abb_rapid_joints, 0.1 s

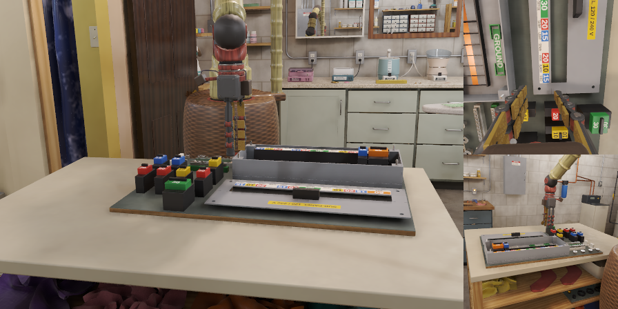R joints 7 27 25 79 1 48 -75, 674 -78 127, 0 1 -100, 92 -38 0, 52. Torso joints 277. Camera 1852 -234 410, -96 12 -25, 13 99 -3
MoveAbsJ [7.2,27.5,24.7,79.2,0.7,48.4,-75.3], vmax, fine, tool0;
g_MoveTo 52.0;
Set_torso [277.1];

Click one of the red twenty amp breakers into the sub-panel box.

MoveAbsJ [12.0,29.9,23.7,76.3,0.1,49.7,-79.5], vmax, fine, tool0;
g_MoveTo 52.5;
